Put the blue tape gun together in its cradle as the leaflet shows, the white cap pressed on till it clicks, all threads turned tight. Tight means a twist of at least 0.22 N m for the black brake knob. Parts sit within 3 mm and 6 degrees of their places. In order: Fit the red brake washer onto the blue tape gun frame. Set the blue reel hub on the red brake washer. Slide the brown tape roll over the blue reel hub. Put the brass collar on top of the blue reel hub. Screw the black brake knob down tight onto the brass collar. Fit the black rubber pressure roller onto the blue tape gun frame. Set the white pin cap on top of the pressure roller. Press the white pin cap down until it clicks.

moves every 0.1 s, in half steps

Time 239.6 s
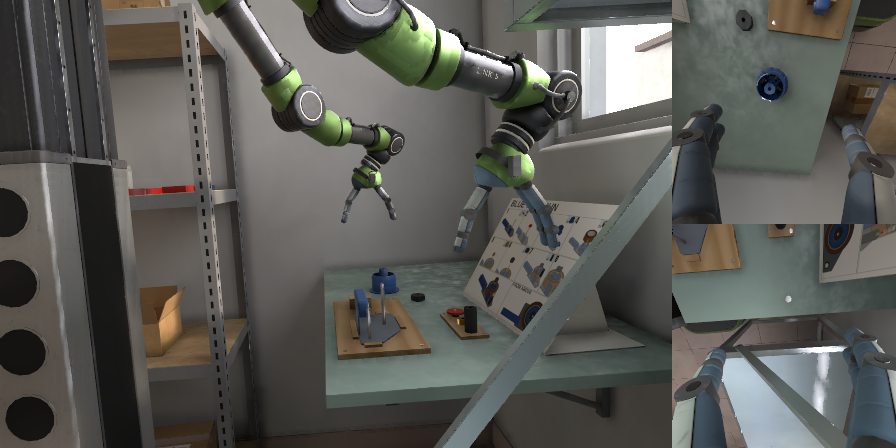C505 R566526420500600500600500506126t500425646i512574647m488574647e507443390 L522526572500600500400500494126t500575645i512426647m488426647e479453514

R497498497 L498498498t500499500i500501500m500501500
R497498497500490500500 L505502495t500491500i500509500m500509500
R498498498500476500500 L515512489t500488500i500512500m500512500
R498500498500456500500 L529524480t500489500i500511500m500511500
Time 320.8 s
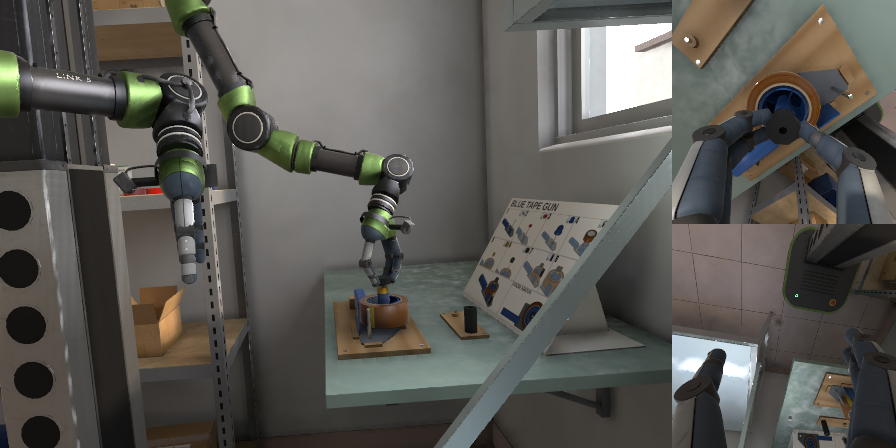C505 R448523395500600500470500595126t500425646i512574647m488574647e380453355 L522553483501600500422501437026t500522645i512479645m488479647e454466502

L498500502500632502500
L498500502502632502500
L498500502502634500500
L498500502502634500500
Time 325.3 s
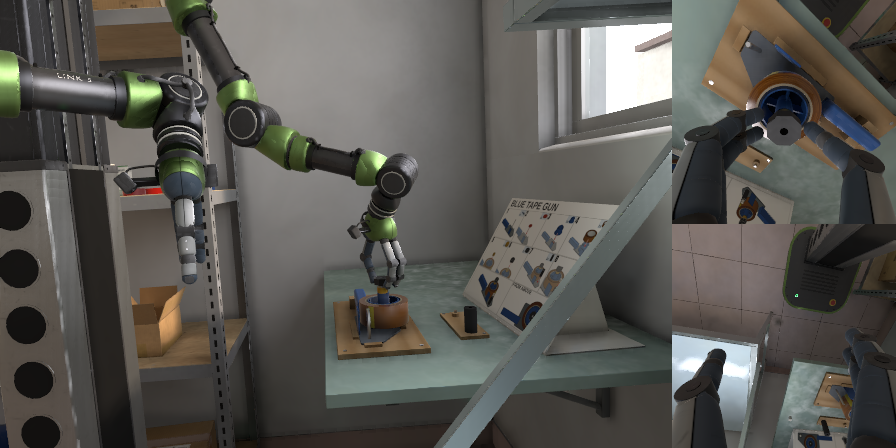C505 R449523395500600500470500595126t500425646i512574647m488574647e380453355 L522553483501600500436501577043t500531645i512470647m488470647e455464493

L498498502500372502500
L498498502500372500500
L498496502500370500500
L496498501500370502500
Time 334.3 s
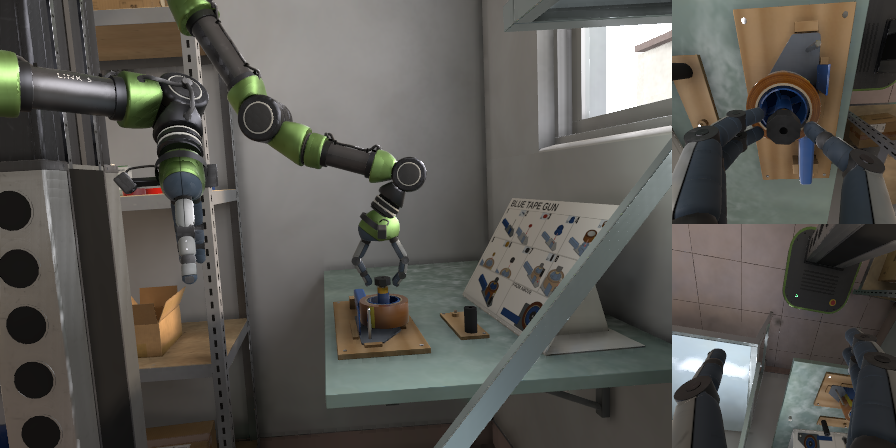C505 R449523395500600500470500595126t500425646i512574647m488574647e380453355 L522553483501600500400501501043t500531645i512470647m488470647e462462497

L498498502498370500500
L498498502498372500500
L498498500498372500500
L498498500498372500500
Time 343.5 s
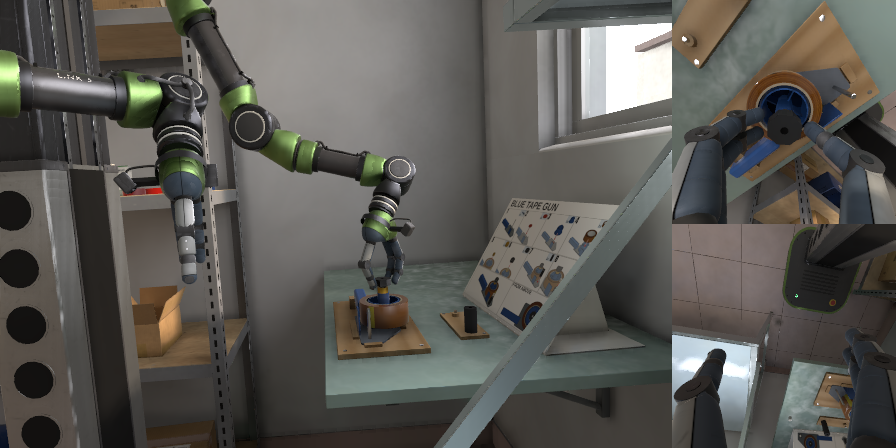C505 R448523395500600500470500595126t500425646i512574647m488574647e380453355 L522554483500600501435501424043t500531645i512470647m488470647e455465501

L496498499498370500500
L498498500498370500500
L498500500498370500500
L498500502498372500500
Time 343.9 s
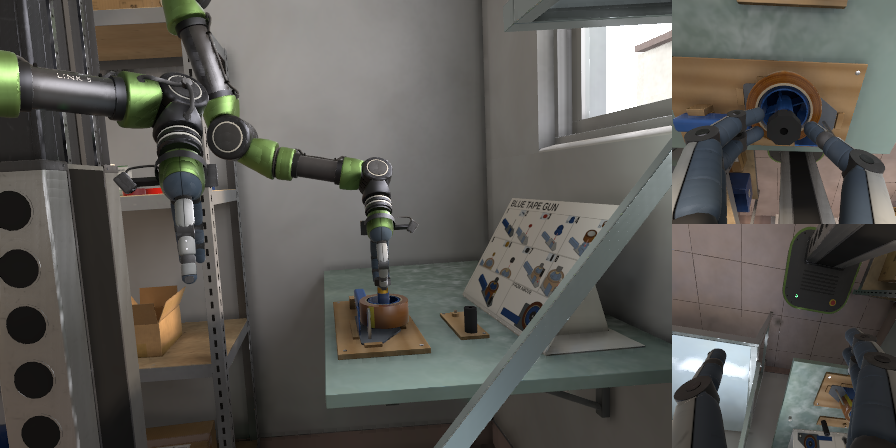C505 R448523395500600500470500595126t500425646i512574647m488574647e380453355 L522554483500600500508500400043t500531645i512470647m488470647e441470503

L498500502500372498500
L500498500500392498500
L498498500498432498500
L500498500
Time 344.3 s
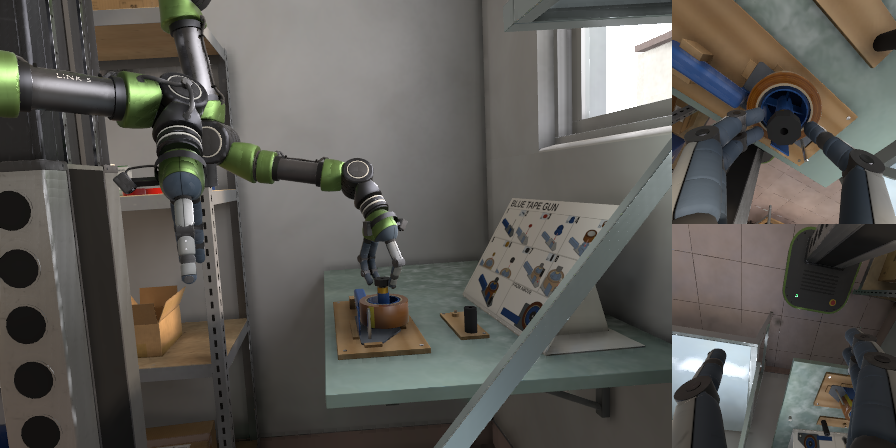C505 R448523395500600500470500595126t500425646i512574647m488574647e380453355 L522554483500600500559500419043t500531645i512470647m488470647e430472504

hold
hold
hold
Lt500497500i500504500m500504500
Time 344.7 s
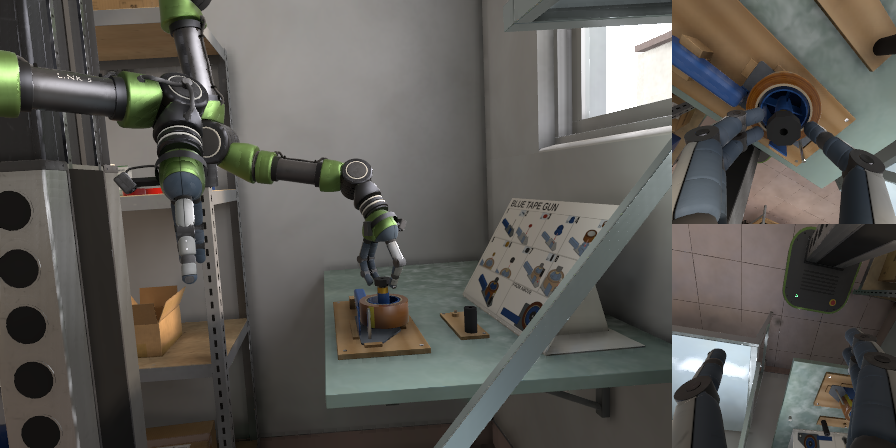C505 R449523395500600500470500595126t500425646i512574647m488574647e380453355 L522554483500600499562499421043t500531645i512471647m488470647e429472504

L498498500500504500500t500496500i500505500m500505500
Lt500496500i500505500m500505500
L498498502500506500500t500496500i500505500m500505500
L498500502500506500500t500496500i500505500m500505500
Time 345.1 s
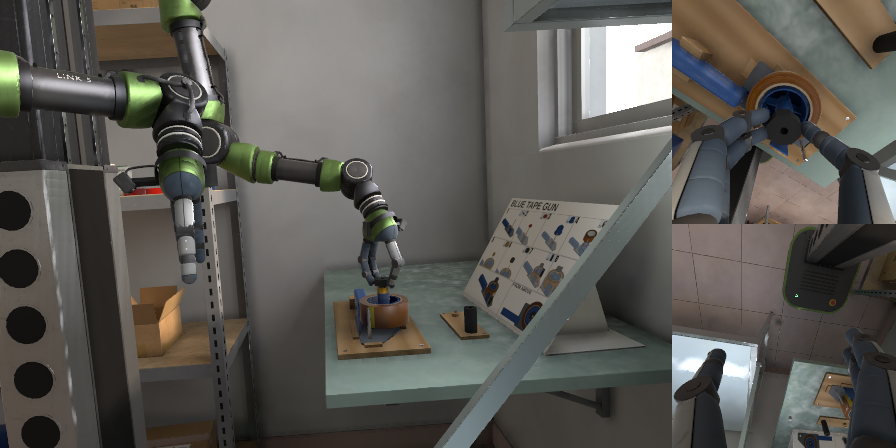C505 R448523395500600500470500595126t500425646i512574647m488574647e380453355 L522554483500600500560499420033t500526645i512477647m488476647e429472504

L498500502500514500500t500496500i500505500m500505500
L498500502502548500500t500501500i500505500m500501500
L498500502502588500500t500495499i500504499m500504499
L498500500500616500500t500484495i500511496m500512496
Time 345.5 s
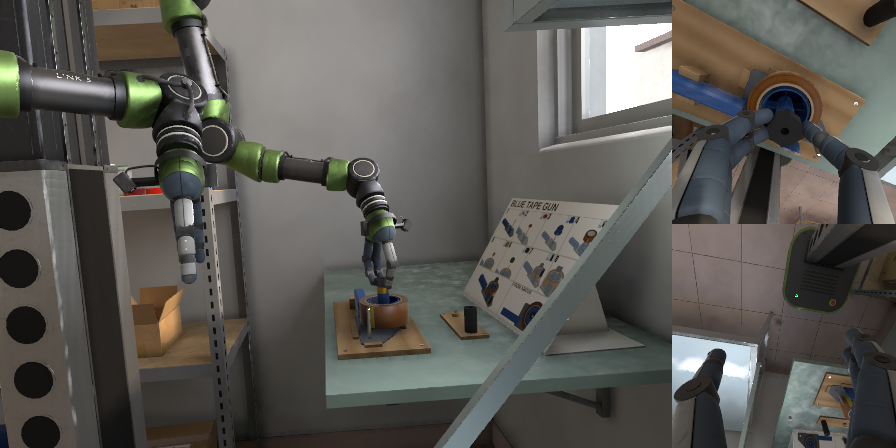C505 R448523395500600500470500595126t500425646i512574647m488574647e380453355 L522554483500600501530501405030t500526645i512480647m488479647e433471504

L498500500498626500500t500473489i500518493m500519493
L498498500498628500500t500471487i500520492m500521492
L498498502500630500500i500521492m500522492
L498498502500630502500
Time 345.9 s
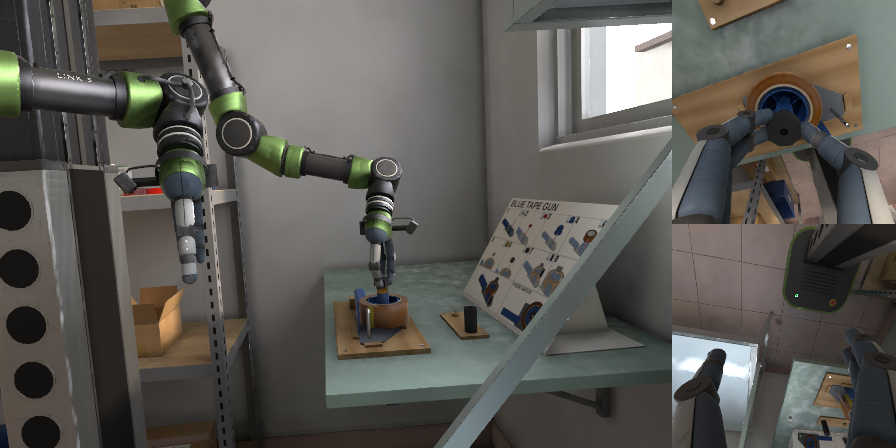C505 R449523395500600500470500595126t500425646i512574647m488574647e380453355 L522554483501600500455501411026t500524644i512481646m488479646e447468503

L498498502500630502500m500522491
L497498503500630502500
L497498503502630500500
L497498503502630500500
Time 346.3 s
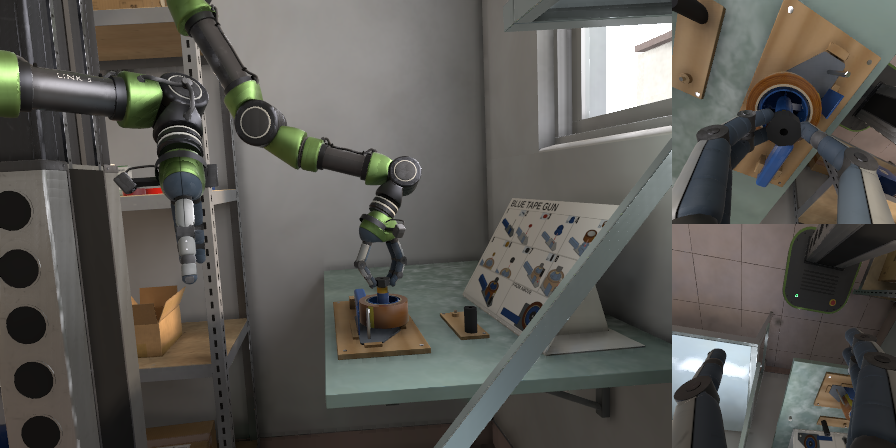C505 R449523395500600500470500595126t500425646i512574647m488574647e380453355 L522554483501600500405501468026t500524644i512481646m488479646e459463500

L497498503502628500500
L497498503502628502500
L497498503502630500500
L499498506502630500500
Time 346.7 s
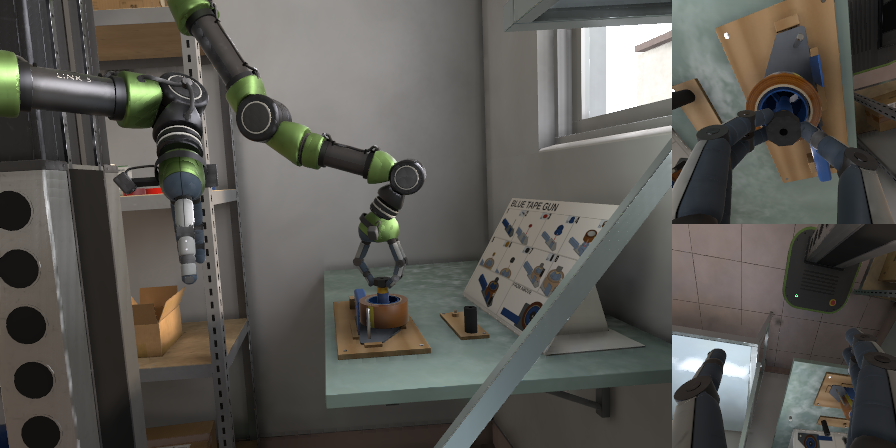C505 R449523395500600500470500595126t500425646i512574647m488574647e380453355 L522554483501600500410501543026t500523644i512481646m488479646e461462495

L499498506502630500500
L499498504502630500500
L499498504502630500500
L499498504502630500500
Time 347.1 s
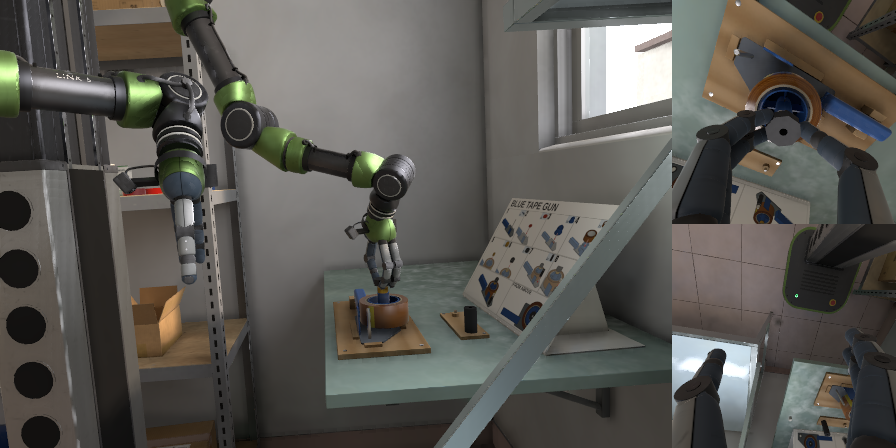C505 R448523395500600500470500595126t500425646i512574647m488574647e380453355 L522554483500600499466501594026t500523644i512480646m488479646e454465493

L499498504500630498500
L499498504500630498500
L499498504500630498500
L500498502500630498500
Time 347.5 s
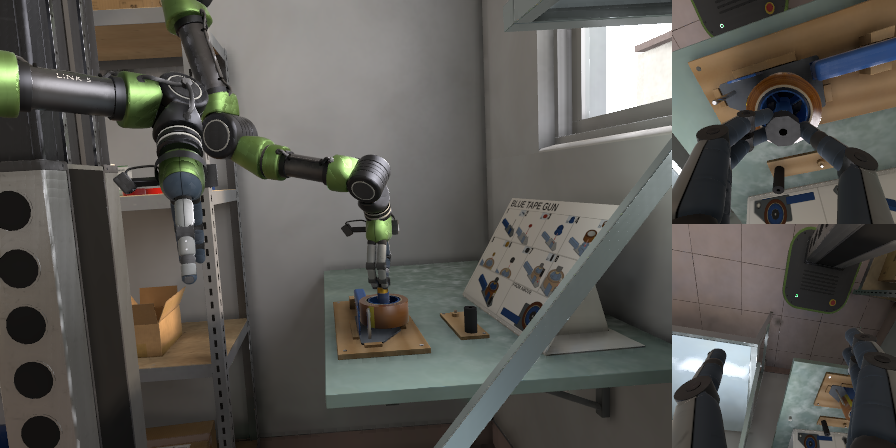C505 R448523395500600500470500595126t500425646i512574647m488574647e380453355 L522554483499600499541501591026t500523644i512480646m488479646e441470496

L500498502501630496500
L500498502501630496500
L500498502499628496500
L500498502498620498500
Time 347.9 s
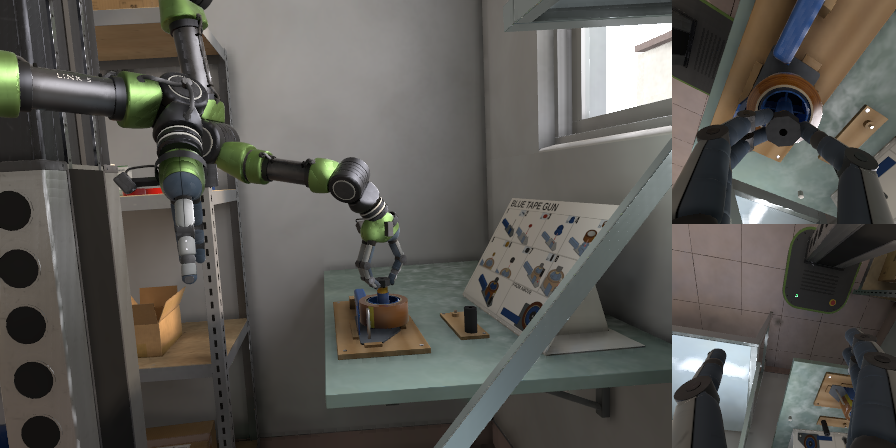C505 R448523395500600500470500595126t500425646i512574647m488574647e380453355 L522554483498600500593501536026t500523644i512480646m488479646e429472501

L500498502498608498500
L500498500499588496500
L500498500499554496500
L500498502497526495500
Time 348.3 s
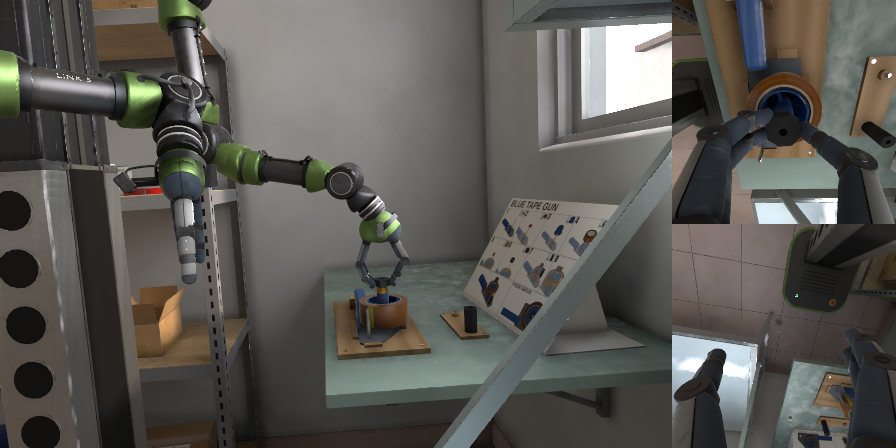C505 R448523395500600500470500595126t500425646i512574647m488574647e380453355 L522554483499600501599501490026t500523644i512480646m488479646e425472503

hold
hold
hold
L500498502498496500500t500478491i500518493m500520493
